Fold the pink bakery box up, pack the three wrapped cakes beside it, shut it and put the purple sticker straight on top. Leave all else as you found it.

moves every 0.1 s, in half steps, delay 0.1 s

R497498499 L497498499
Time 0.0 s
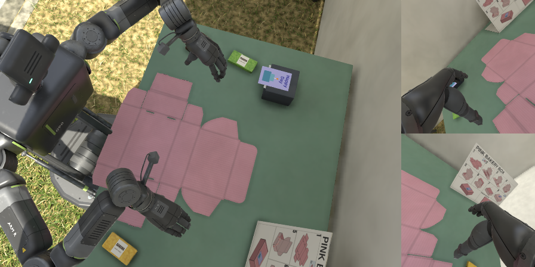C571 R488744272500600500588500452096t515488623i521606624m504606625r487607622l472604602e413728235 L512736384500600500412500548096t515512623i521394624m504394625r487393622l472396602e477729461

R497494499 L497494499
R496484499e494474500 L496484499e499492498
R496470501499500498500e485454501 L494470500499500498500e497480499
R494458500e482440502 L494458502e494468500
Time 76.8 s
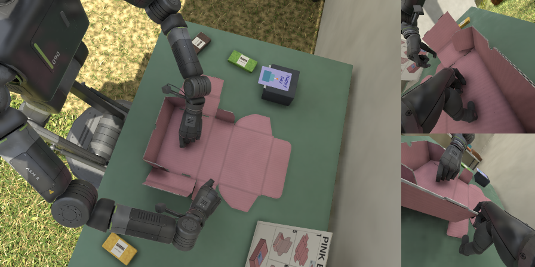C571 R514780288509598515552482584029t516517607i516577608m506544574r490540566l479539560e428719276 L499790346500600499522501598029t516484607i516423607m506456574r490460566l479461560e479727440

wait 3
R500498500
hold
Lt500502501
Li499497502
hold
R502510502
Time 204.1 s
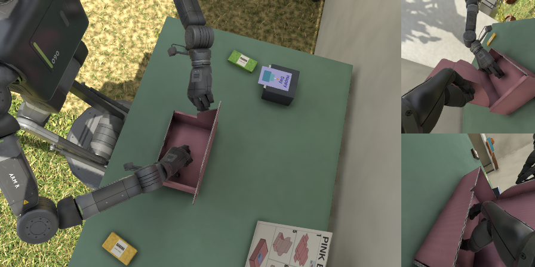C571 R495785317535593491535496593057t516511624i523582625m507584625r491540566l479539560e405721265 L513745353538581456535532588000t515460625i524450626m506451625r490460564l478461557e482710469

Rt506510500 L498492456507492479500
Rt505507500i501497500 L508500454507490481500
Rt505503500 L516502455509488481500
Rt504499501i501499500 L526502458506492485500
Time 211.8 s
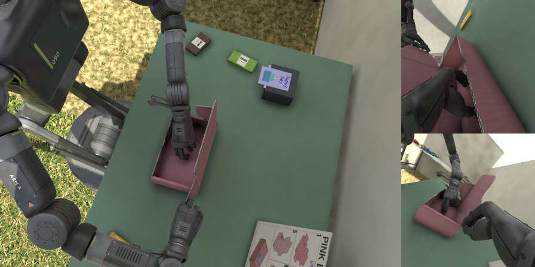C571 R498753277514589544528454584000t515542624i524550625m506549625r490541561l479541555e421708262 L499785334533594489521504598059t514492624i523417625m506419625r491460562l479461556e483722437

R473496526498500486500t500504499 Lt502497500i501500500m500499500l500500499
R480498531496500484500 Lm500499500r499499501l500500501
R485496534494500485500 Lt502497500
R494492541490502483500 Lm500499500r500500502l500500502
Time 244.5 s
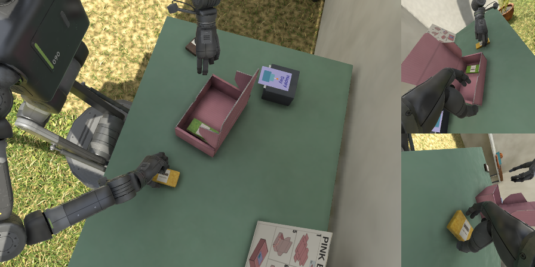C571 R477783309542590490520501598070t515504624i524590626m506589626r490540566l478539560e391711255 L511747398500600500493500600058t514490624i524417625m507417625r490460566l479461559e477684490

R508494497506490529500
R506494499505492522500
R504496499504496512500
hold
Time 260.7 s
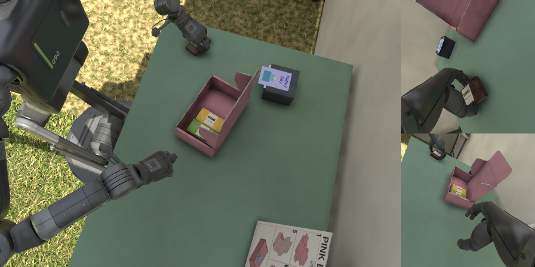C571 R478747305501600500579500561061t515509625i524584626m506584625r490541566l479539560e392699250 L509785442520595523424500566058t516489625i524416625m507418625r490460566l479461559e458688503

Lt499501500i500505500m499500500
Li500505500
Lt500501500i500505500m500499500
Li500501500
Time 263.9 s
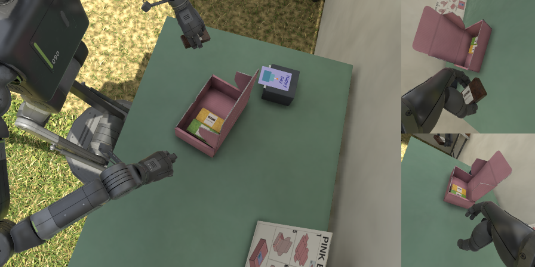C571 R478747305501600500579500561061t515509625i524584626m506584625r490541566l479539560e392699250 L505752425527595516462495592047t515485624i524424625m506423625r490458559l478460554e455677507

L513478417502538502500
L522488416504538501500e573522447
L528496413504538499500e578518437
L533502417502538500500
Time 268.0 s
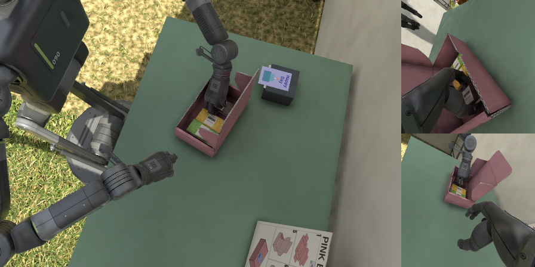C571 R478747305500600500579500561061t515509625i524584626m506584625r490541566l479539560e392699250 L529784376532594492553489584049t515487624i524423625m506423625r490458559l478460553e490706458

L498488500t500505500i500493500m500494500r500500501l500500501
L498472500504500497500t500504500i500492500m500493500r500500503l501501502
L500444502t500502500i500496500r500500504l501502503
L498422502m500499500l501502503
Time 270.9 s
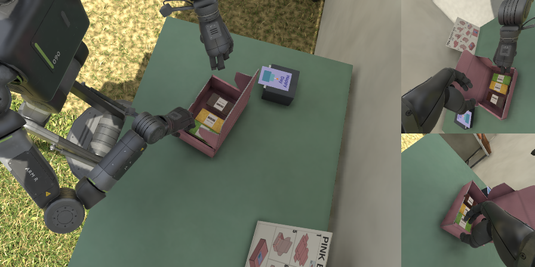C571 R495762343520597487558499582030t515524625i524569625m506569625r490540566l479539560e421720271 L519711378511599504462501593026t515474624i524433625m506432625r490460567l478461559e490672475

L531488447492466503500e527494448
L541492446492464503500e528498440
L545496449492464503500
L548488453492464501500
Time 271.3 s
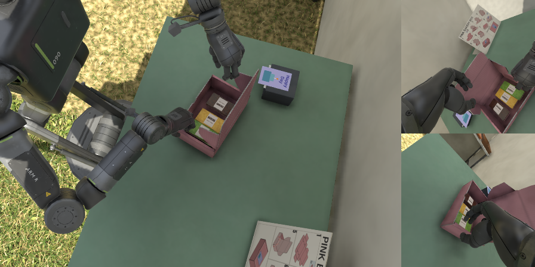C571 R495763343520597487558499582030t515524625i524569625m506569625r490540566l479539560e421721271 L527709367507600501440503580026t515474624i524433625m506432625r490460567l478461559e495670465

L548488457492464499500
L551488459492466499500
L551490459492466499500
L540492466492472499500
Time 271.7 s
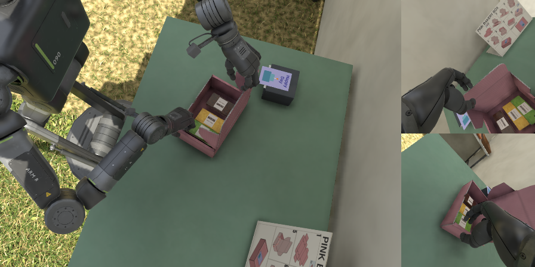C571 R495762343520597487558499582030t515524625i524569625m506569625r490540566l479539560e421721271 L538707357506600497421507561026t515474624i524433625m506432625r490460567l478461559e500670453

L518496483
hold
hold
hold
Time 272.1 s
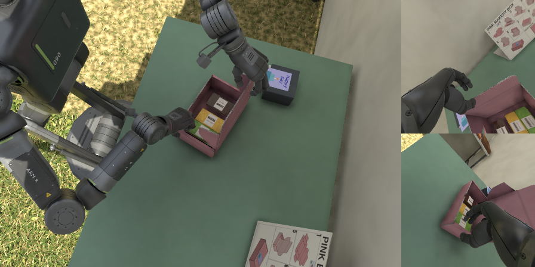C571 R495762343520597487558499582030t515524625i524569625m506569625r490540566l479539560e421721271 L542706354507600495416509553026t515474624i524433625m506432625r490460567l478461559e501670447

L498498500
R498496500
hold
hold
hold
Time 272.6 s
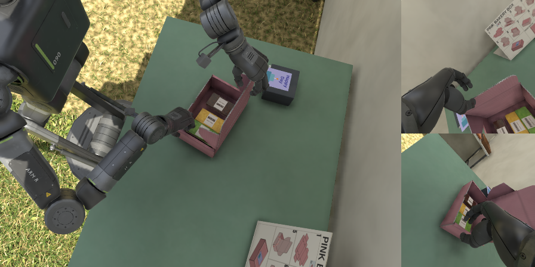C571 R495762343520597487558499582030t515524625i524569625m506569625r490540566l479539560e421721271 L542706354507600495416509553026t515474624i524433625m506432625r490460567l478461559e501670447

R498522502500500498500 L498526500502500502500
R498544502 L498554500e500518498
R496550503 L498564500502500502500
R498542502 L498552502
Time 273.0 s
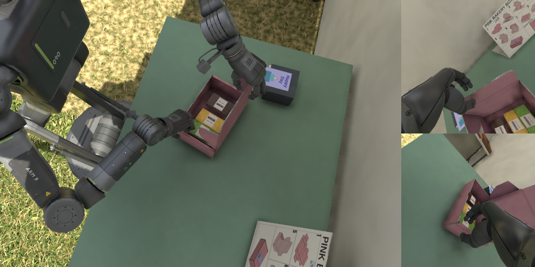C571 R495768343520597487558499581030t515524625i524569625m506569625r490540566l479539560e419722272 L542714354506600496416507553026t515474624i524433625m506432625r490460567l478461559e501672446

R498526502 L496532501
R498506500
hold
hold
hold
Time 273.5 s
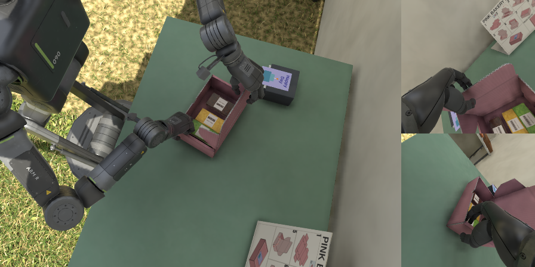C571 R495773343521597487558499582030t515524625i524569625m506569625r490540566l479539560e418724273 L542720354506600497416507553026t515474624i524433625m506432625r490460567l478461559e501676446

hold
Rt500506500i500496500m500495500 Lt500496500i500505500m500505500
hold
Rt500506500i500496500m500495500 Li500505500m500505500
Rt500505500i500496500m500495500 Lt500497500i500505500m500505500
Rt500505500i500496500m500495500 Lt500497500i500505500m500505500
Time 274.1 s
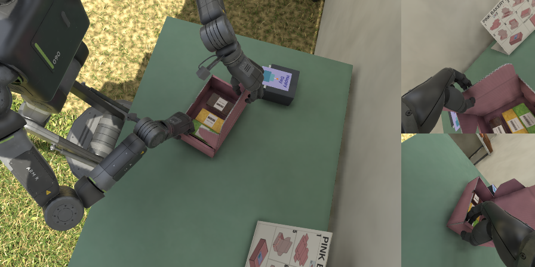C571 R495773343521597487558499582020t515530625i524565625m506564625r490540566l479539560e418724273 L542720354506600497416507553018t515470624i524437625m506437625r490460567l478461559e501676446

Rt500505500i500496500m500495500 Li500505500m500505500
Rt500505500i500496500m500495500 Lt500497500i500505500m500505500
Rt500505500i500496500m500495500 Lt500497500i500505500m500505500
Rt500500499i500496500m500499500 Lt500497500i500506500m500505500
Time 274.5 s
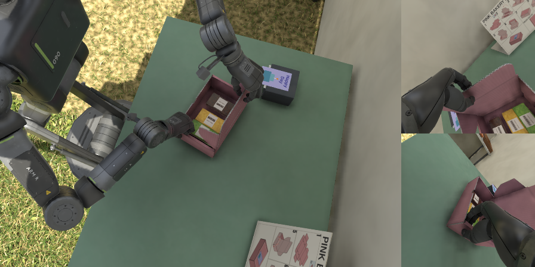C571 R495773343521597487558499582010t515535625i524560625m506559625r490540566l479539560e418724273 L542720354506600497416507553009t515467624i524443626m506443625r490460567l478461559e501676446

Ri500496500m500500499 Lt500496501m500505500
Rt500500499i500495500
Rt500506499i499499500m500497499 Lt500499500m500501500
Rt501513497i499497498m500494498r500501498l500500498 Lt500493497i499505498m500503498r500500499
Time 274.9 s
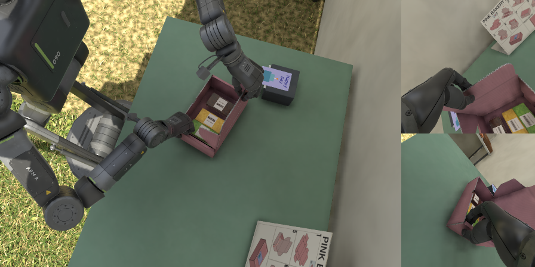C571 R495773343521597487558499582009t515534624i524557626m506559625r490540566l479539560e418724273 L542720354506600497416507553001t515464625i524448626m506448626r490460567l478461559e501676446

Rt502519494i498494497m499491497r500500497 Lt501487495i498508497m499506496r500500497l501500497
Rt502519493i499493496m499491496l501500497 Lt501483493i497509496m499508495
Rr500500497 Lm499507496r500500497
Rt502517494i499493497r500500497l501501497 L498498502497500496500t502483494i498509497m499508497r500500497l501500498
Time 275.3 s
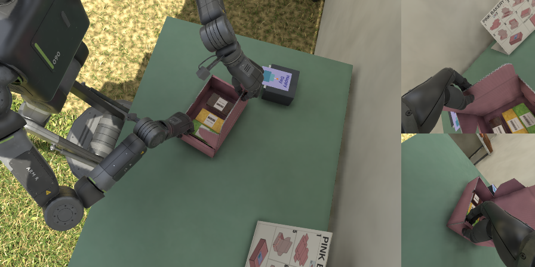C571 R495773343521597487558499582005t515537624i523556625m506557625r491540563l479539557e418724273 L542720354506600497416507553000t515463624i524450625m506449625r490460564l479461557e501676446

Rr500500497 L496498503492500489500r500500497l500500498
Rr500500497l500500498 L495498505490500483500r500500497l500500498
Rr500500497l500500498 L493500505487500482500m500507496r500500497l500500498
R498500500502500500500 L493502507485500478500
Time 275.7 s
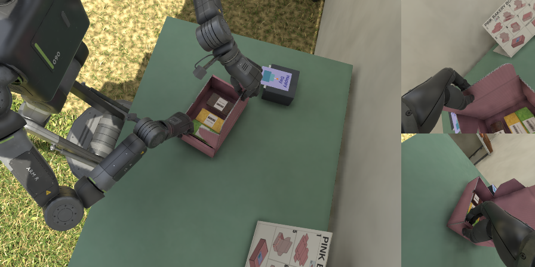C571 R495773343521597487558499582005t515537624i524557625m506557625r491540560l479540554e418724273 L542720354513599492416515553000t515463624i525451625m505450625r490460561l479461555e500677449

Rr499501498l500501498 L487502510484500474500r500499497l500499498
R500502500 L485504510484500474500
L487504508484500476500
Ri498493498r500502499l500501499 L489504508487502480500r499499499l500499499
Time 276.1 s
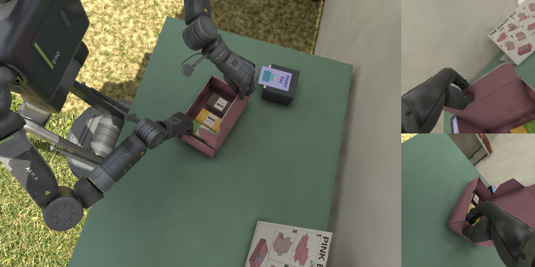C571 R495773343521597488558498582005t515537624i524556625m506557625r490540557l479541552e418724273 L540720355530594481421535550000t516464624i525451625m506450625r490459558l479460552e497683456

L491506505487502482500
L491508507487500478500e487528520
L489510508484500472500r500499499l500499499
L487512508482500472500
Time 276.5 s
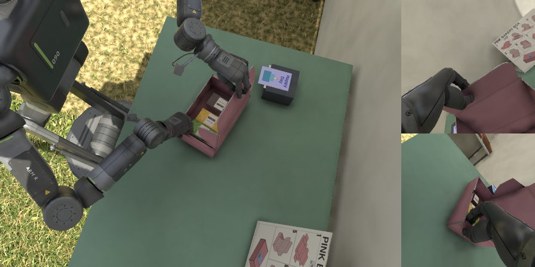C571 R495773343521597488558498582005t515537624i523556625m506557625r490542556l478542551e418724273 L538720356543586472428551546000t516464624i525450626m506450625r490459557l478459551e495689460

L489512508485500478500
L493512505487500480500
L494512503489500479500
L495514505487500478500
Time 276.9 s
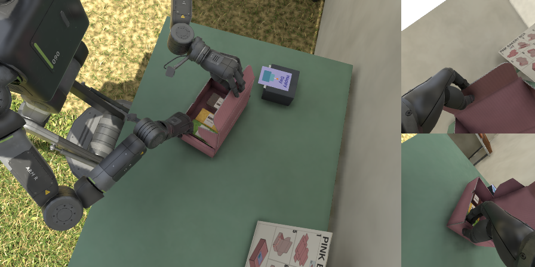C571 R495773343521597488558498582005t515537624i523556625m506557625r490542556l478542551e418724273 L536721357557574463438568539000t516464624i525450626m506450625r490458556l478458551e491698464

L493518507482500472500
L491520507479500469500e469552506
L491522507479500467500e472548502
L493522505482500470500i496510496r500499500
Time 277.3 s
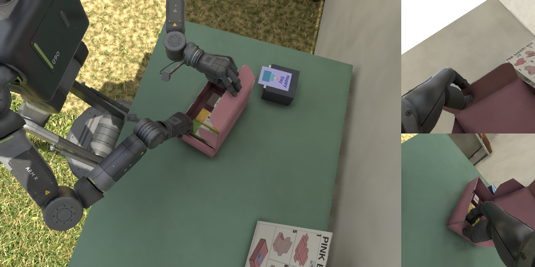C571 R495773343521597488558498582005t515537624i523556625m506557625r490542556l478542551e418724273 L535722358569557455452582530000t516463624i525450626m506450625r490458556l478458551e485707466

L496520503486500476500
L498516502489500479500
L498516502489500481500
Rm499490495r500501499 L498518502487498480500
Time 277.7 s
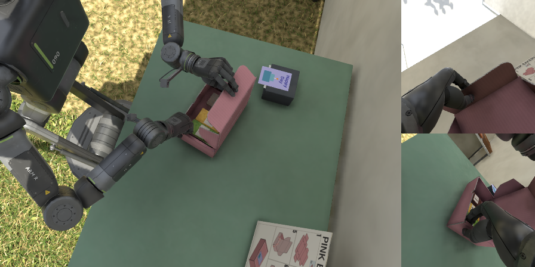C571 R495773343521597488558498582005t515537624i523556625m506557625r490542556l478542551e418724273 L533724359578538450468593520000t516462624i525449626m507449625r490457556l478458551e481714466

L498522502482498474500
L496526503484500476500
L496532503
L498534502
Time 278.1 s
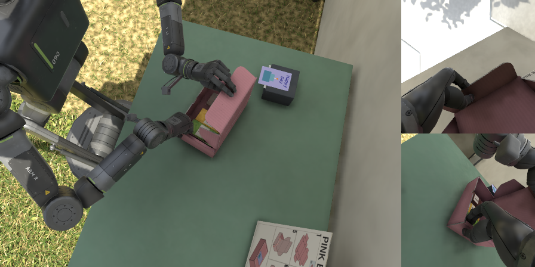C571 R495773343521597488558498582005t515537624i523556625m506557625r490543556l478542551e418724273 L533727360583519447484598510000t516462624i525449626m507449626r490457556l478458551e478719462

L500534500
L504530497
L506530497
L506526497
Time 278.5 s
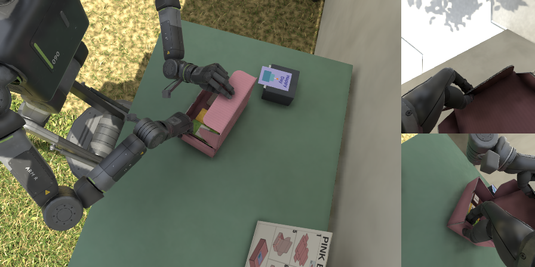C571 R495773343521597488558498582005t515537624i523556625m506557625r490543556l478542551e418724273 L532732360583516447486599508000t516462624i525449626m507449625r490457556l478458551e477722461

L504520497502500502500
hold
hold
L499516504510498517500t502489496i497510497m499508497e500490514
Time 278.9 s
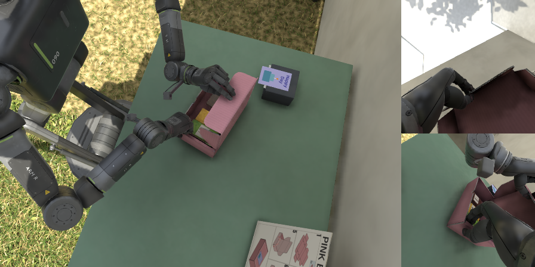C571 R495773343521597488558498582005t515537624i523556625m506557625r490543556l478542551e418724273 L533733360583515446487599507000t516462624i525448626m507447626r490457556l478458551e477722460

L493518507518498528500t501496499i499503499m500503499
L491522509523500531500t500501500i499500500m500501500
L495528507523500533500t499501500i500499500m500501499
L496530503523500533500t499500500i500499500m499503498
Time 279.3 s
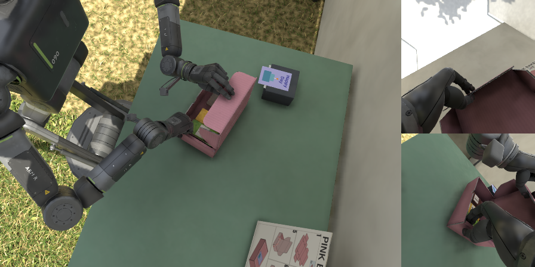C571 R495773343521597488558498582005t514537624i523556625m506557625r490543556l478542551e418724273 L531734361581529449475596515007t517464625i526443627m508441628r490457556l478458551e477720464

L498530502521500533500t500499499i499500500m499505497
L498532502521500533500t500500499i499498499m499503496r500501501l500501501
L498532502523500533500t500505498i498493497m498500496r500501502e515476508
L500530500521502531500t499510498i499488494m498498495r500502506l501502505e519474503
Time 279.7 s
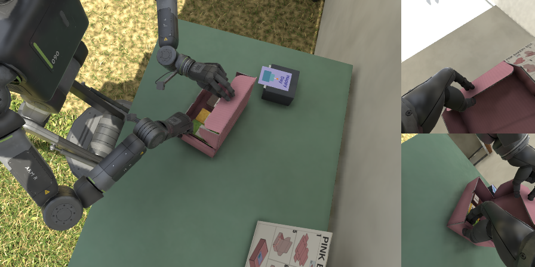C571 R495773343521597488558498582005t514537624i523556625m505557625r490543556l478542551e418724273 L530738362573551454456586527024t516472626i526437628m508429630r490457556l478458551e477717467

L502520498516500524500t499514499i497480494m498490496r500501504l501501504
L500514500510500517500t500508500i497483495m500492499l501501506
L498504502507500509500t500501501i499496501m500496500r500502503
L491484509505500509500i501505502r500502503l500501504
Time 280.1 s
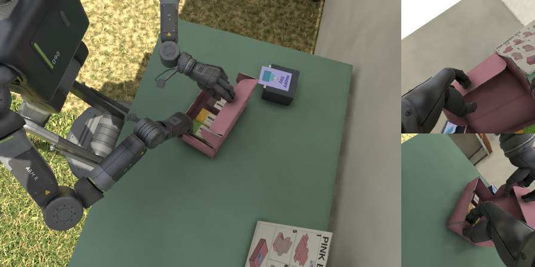C571 R495773343521597488558498582005t515537624i523556625m505557625r490543556l478542551e418724273 L529743362562568460443574536047t515483624i523419623m506424624r490459561l479460556e480713468

L484464512508500513500i501508503r500501503l500500502
L485448510510500517500m500501501l500500501
L495440505515500522500m500502501r500499501e531444502
L509436495518500528500r500499501e542432486
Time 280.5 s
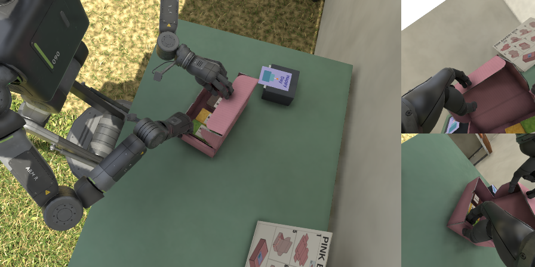C571 R495773343521597488558498582005t515537624i523556625m505557625r490543556l478542551e418724273 L526737364556575464437566540043t515482625i524424625m506423625r490461565l478461560e482708470

L520434485519500532500r500499501e547426473
L525432480521500531500m500501500e546422465
L526428482521500531500
L526426482521500533500
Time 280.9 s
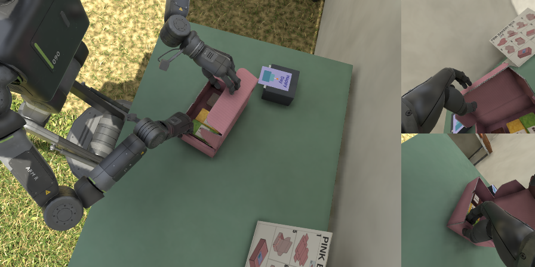C571 R495773343521597488558498582005t515537624i523556625m505557625r490543556l478542551e418724273 L529724363539589476425546548042t515481625i524425626m506424625r490460566l478461560e492692466

L527428480521500533500
L533446475519500532500
L535468475516500528500
L524484483508500517500
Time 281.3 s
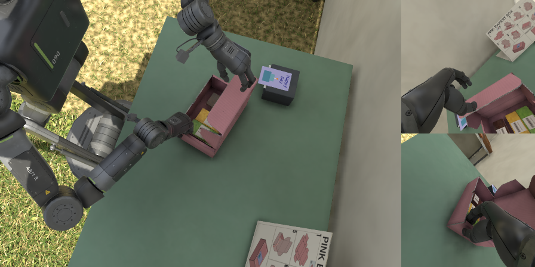C571 R495773343521597488558498582005t515537624i523556625m505557625r490543556l478542551e418724273 L535710359516598490417519553042t515481625i524425626m506425625r490460566l478461560e498678455

L507494495503500506500
hold
hold
hold
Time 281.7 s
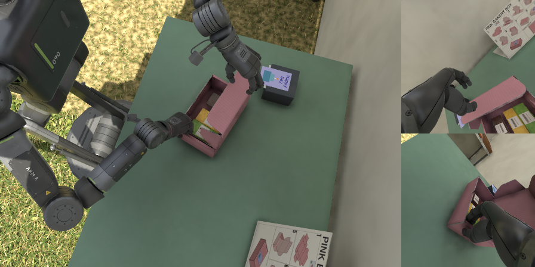C571 R495773343521597488558498582005t515537624i523556625m505557625r490543556l478542551e418724273 L538708357509599494416510553042t515481625i524425626m506425625r490460566l478461560e500675450

hold
Rt501508498i500497499m500495498 L511534476505500505500e506506469
R498500500t499500500i500499500m500499500 L518566457508500511500e508518444
R500496498t500499500i500501500m500501500 L508566469508500511500e504524459
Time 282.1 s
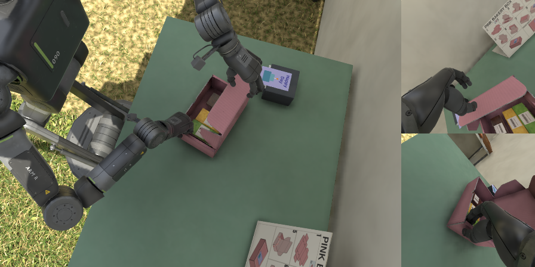C571 R495773343521597488558498582006t514536625i523556625m506557625r490543556l478542551e418724273 L539713354506600496416507554042t515481625i524425626m506425625r490460566l478461560e500676448

R498486498t500499500i500502500m500502500 L492548497e499520494
R498460500t500499500i500503500m500502500 L474530516
R495436497t500498500i500503500m500502500 L465518523497500496500
R490440459508500499500t501491499i500508500m500508500r500498504l500500502 L461514526495500495500
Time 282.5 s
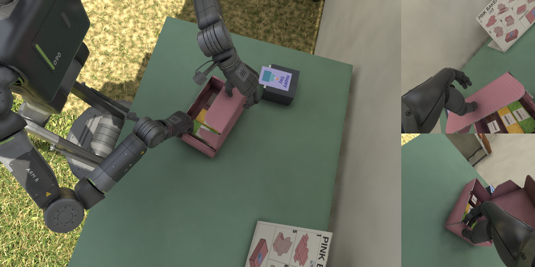C571 R495768343521597488558498582010t514534625i523559625m506559625r490543556l478542551e418723272 L537723353503600499416503553041t515481625i524425626m506425625r490460566l478461560e501680444

R489460419514500500500t501488499i500511500m500512500l500499503 L461518526495500493500t500501499
R511480404518500499500m500509500r500498507l501497504 L459520524495500491500
R537492408518500499500t500495500l501498505 L457524524494500489500
R564502422518500501500i500502500m501501500r500500504l500500503 L459528526492500489500
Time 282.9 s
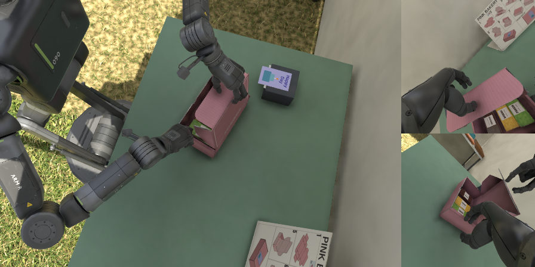C571 R496760327521598498558489581032t515523624i523570625m506570625r490540561l479539555e412715262 L529727358509599495416510553040t515480624i524425626m506425625r490460566l478461560e498684452

R580508436517500504500r500500502l500500503 L463530527492500489500t500503501
R590514453517498506500r500500502 L465532527492500489500e482522533
R595520472517496506500r500500502 L469538523495500491500t500500501
R594524497515496506500l500500501 L475542520497500494500t500499500
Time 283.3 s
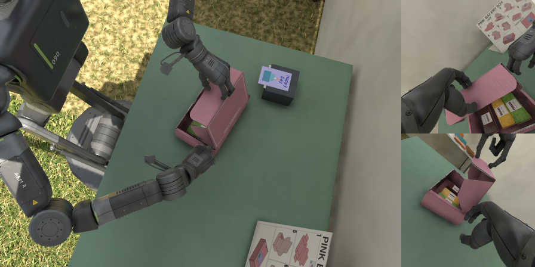C571 R513763315518598511557481580034t515522624i523571625m507571625r490540565l479539558e418713264 L521731363519597488418522552043t515483625i524425625m506425625r490460566l478461560e495689461

R588530520513496506500 L478542517500500498500
R576532550511494505500 L490536512502500500500i500497501m500498501
R561532572508492503500 Lm500496501
R552530582506492503500 Li501494501
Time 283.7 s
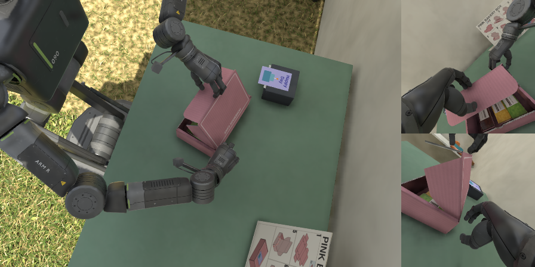C571 R531769322513597521555475580034t515522624i523571625m507571625r490541566l478539559e436715280 L517736366523596485419527552040t515482624i523428625m506426625r490460566l478461560e492693465

R544526581508492501500 Lm500497501
R533520576508490499500 Li501494501
R522518572508490499500i501503501
R503514552506494499500i502506501 Li501493501
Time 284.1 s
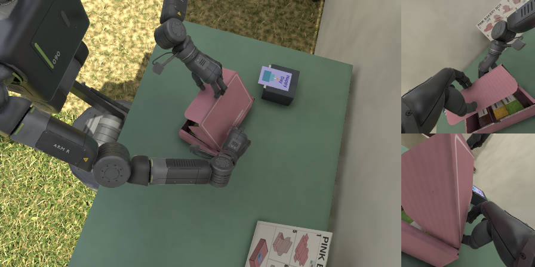C571 R540774338511595528550470581031t515522624i522566624m507571625r490541566l478539559e451714300 L518736366522596485419527552040t515482624i523427625m506425625r490460566l478461560e492693465

R489510534i503508502
R486508516i503510502 Li501491501m501495502
R487506510i504510501 Lm501495502
Ri504510501 Li502491501m501494502
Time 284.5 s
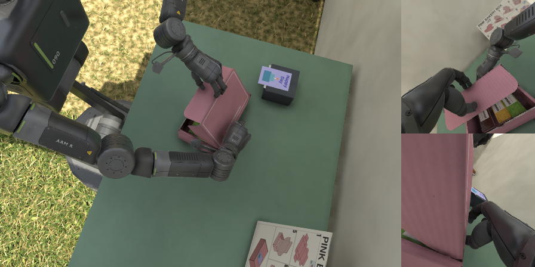C571 R540775343512594531549468581032t515522624i522567625m507571625r490541566l478539559e453713306 L518736366523596485419527552040t515482624i523427625m506427625r490460566l478461560e492693465

Ri505510501 Li502490502
Ri505510501 L502516498502498502500t500497500i501497502m501499502
R493504509i505511501 L501514496499494496500t500494499i500500501m500501500
R493502509i506511501 L501514496495490491500t501481496i500507499m500508498r500500498l501500498
